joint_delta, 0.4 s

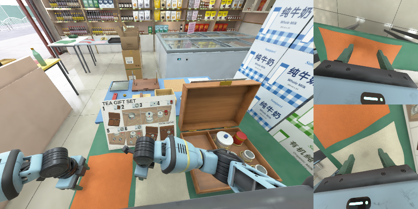R joints 61 9 -73 107 43 -101 7, 334 39 65, 2 10 -99, 97 -24 0, 70. L joints 89 69 -107 123 61 -65 150, 331 329 35, 0 1 -100, 100 -3 0, 70. Torso joints 459. Base. Head -6 42. Camera 164 -8 632, 74 -7 -67, -10 -100 0

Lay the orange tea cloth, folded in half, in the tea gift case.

R532354439315501518409500 L499501500502499499501500 B500500500
